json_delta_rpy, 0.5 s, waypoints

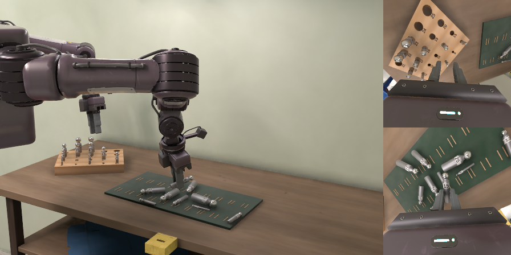R 526 -141 92, 27 19 -94, -14 -96 -23, 14. L 496 334 146, -1 -22 -97, 8 -97 22, 29. Base. Camera -215 -1149 586, 60 76 -25, 79 -61 2

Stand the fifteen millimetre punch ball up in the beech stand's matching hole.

{"right": {"position": {"x": -1.0, "y": 51.3, "z": 20.3}, "rotation": {"roll": -0.5, "pitch": -13.5, "yaw": 31.5}, "grip": 0.00}, "left": {"position": {"x": 14.2, "y": -110.7, "z": 23.0}, "rotation": {"roll": -12.2, "pitch": -0.3, "yaw": -5.1}}, "base": {"forward": 0.1, "left": 0.0, "turn_left": 0.0}}
